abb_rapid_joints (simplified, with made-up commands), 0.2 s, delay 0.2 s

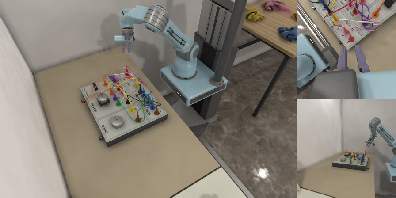R joints -22 42 -90 127 19 129 156, 396 -122 178, 33 59 -74, 88 -48 0, 20. Torso joints 428. Base. Camera 797 848 918, -32 -59 -74, -87 49 -2
MoveAbsJ [-22.3,42.4,-90.2,126.7,18.7,129.3,155.7], v10, fine, tool0;
g_MoveTo 19.8;
Set_torso [428.2];
Set_base [0.0,0.0,0.0];

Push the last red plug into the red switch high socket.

MoveAbsJ [-25.1,45.5,-103.8,118.4,7.8,130.4,155.9], v300, fine, tool0;
g_MoveTo 59.8;
